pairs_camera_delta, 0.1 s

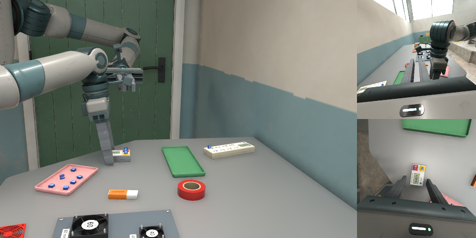R -192 98 846, 13 95 28, 17 26 -95, 69. L -146 -93 882, 28 35 -89, -96 3 -29, 15. Camera 332, 4 -97 -25

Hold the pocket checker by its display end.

R: position x=+1 y=-26 z=-7 rotation rx=+0.1 ry=+0.0 rz=+0.0 | L: position x=+4 y=-16 z=-4 grip=+30
